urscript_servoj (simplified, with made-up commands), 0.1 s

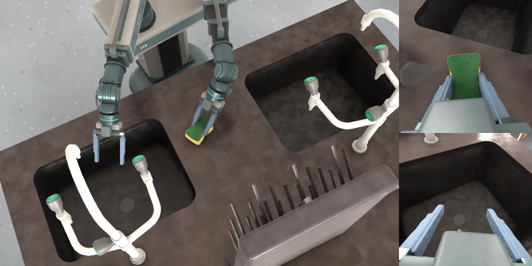R joints 40 4 11 0 -43 0, 502 -550 57, 56 -47 -68, -64 -76 0, 80. L joints -27 60 69 31 -63 -53, 570 -215 38, 20 -61 -76, -95 -31 0, 45. Torso joints 581. Camera 1184 -537 1438, -38 20 -90, 54 84 -5
right: servoj([0.6975, 0.004, 0.011, -0.0044, -0.7504, 0.0048])
right: rq_move(0)
left: servoj([-0.4666, 0.060, 0.069, 0.5418, -1.1009, -0.9246])
left: rq_move(112)
set_torso([0.581])

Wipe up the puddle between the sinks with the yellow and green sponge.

right: servoj([0.6972, 0.004, 0.011, -0.0055, -0.7512, 0.0059])
left: servoj([-0.4695, 0.060, 0.069, 0.5650, -1.0176, -0.8738])
left: rq_move(116)
